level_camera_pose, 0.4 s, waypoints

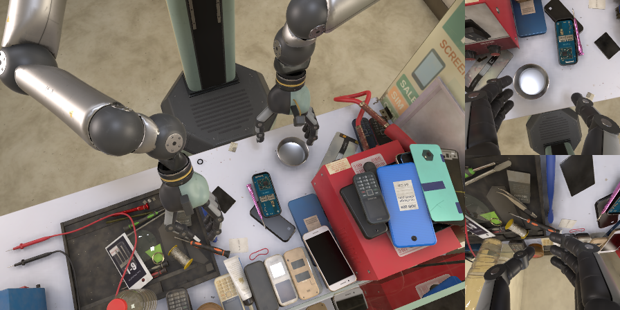R -79 670 107, 18 84 -51, 94 0 33, 24, tips 0 -22 145, 23 20 147, 0 20 147, -23 20 147. L 115 696 334, 3 93 -35, -100 0 -7, 97, tips 0 58 145, 23 -57 146, 0 -57 146, -23 -57 146. Camera 772, -1 93 38, 100 1 0
R480668277518584449594500533024t500500500i500500500m500500500r500500500 L529674333503593465400500493097t500500500i500500500m500500500r500500500

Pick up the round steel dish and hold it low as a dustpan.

Rt500499500 L535674331503594465400500493098t500500499
